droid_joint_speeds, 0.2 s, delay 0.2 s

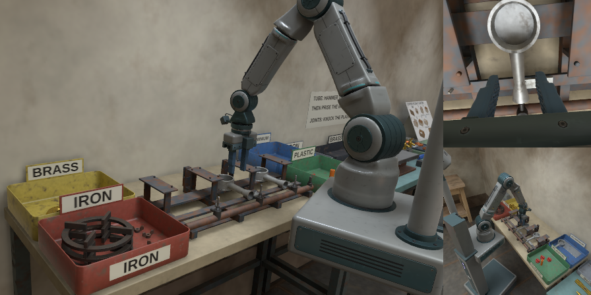R joints 25 30 12 123 -14 28 16, 459 -107 87, 0 -1 -100, -31 -95 1, 44. Torso joints 574. Base. Camera -30 960 470, 44 -86 -26, -87 -48 9

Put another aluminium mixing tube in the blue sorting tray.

[-0.03, 0.29, -0.07, -0.02, -0.07, -0.28, -0.01, 0.60, 0.000, 0.000, 0.000, 0.00]
